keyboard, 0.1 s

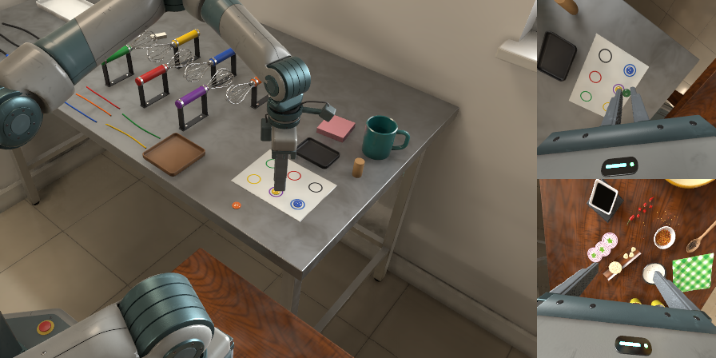R -78 683 253, 0 100 0, -59 0 -81, 128. L 54 786 819, 0 100 -1, 1 -1 -100, 19. Camera 1644, 3 69 72, 100 -4 0

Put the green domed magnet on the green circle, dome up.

L> a2 f1 w21 q1 x19
